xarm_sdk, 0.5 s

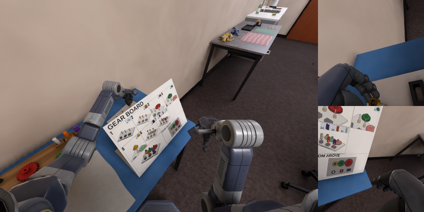R 387 -182 1010, 0 0 -100, 100 0 0, 96, tips 15 -12 123, 21 106 124, 4 106 125, -13 107 122, -28 104 102. L 697 200 908, 0 0 -100, -99 14 0, 11, tips 15 -31 124, 24 -56 125, 6 -58 125, -10 -43 56, -22 -42 51. Base. Head 0 46. Camera 115 1 1476, 70 0 -72, 0 -100 0
right.set_servo_cartesian([386.9, -181.9, 1010.1, -179.9, 0.0, 90.0])
right.set_gripper_position(850)
right.move_thumb(15.0, -12.0, 123.1)
right.move_index(21.1, 105.6, 124.2)
right.move_middle(4.0, 106.3, 125.3)
right.move_ring(-12.5, 106.7, 121.6)
right.move_little(-28.1, 104.3, 102.2)
left.set_servo_cartesian([697.4, 199.6, 907.6, -180.0, 0.3, -97.9])
left.set_gripper_position(100)
left.move_thumb(14.8, -30.9, 124.2)
left.move_index(23.8, -56.4, 125.0)
left.move_middle(5.9, -57.9, 125.3)
left.move_ring(-10.0, -42.7, 55.9)
left.move_little(-22.1, -42.1, 50.7)
base.move(0.0, 0.0, 0.0)
head.move(0.1, 45.8)

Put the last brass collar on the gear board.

right.set_servo_cartesian([387.0, -181.9, 1010.1, -179.9, 0.0, 90.0])
left.set_servo_cartesian([697.2, 199.5, 901.5, -179.9, 0.3, -97.8])
left.set_gripper_position(0)
left.move_thumb(16.0, -44.9, 120.1)
left.move_index(22.1, -49.7, 122.3)
left.move_middle(5.9, -51.1, 122.2)
left.move_ring(-10.4, -42.1, 56.5)
left.move_little(-21.7, -42.2, 50.7)
